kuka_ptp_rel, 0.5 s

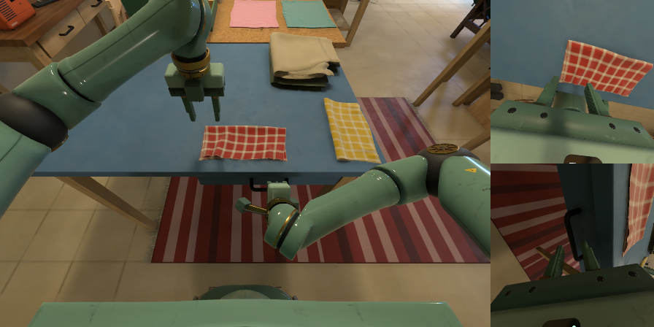R joints 76 25 -112 129 53 -122 64, 414 -75 729, 66 1 -75, 75 1 66, 32. L joints 89 21 -65 90 129 -140 117, 551 99 896, 0 0 -100, 0 -100 0, 50. Torso joints 210. Base. Head 0 57. Camera 194 0 1229, 54 0 -84, 0 -100 0

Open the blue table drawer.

R: PTP_REL {A1 0.48, A2 -0.05, A3 -1.13, A4 -3.35, A5 -3.30, A6 5.46, A7 -2.74}
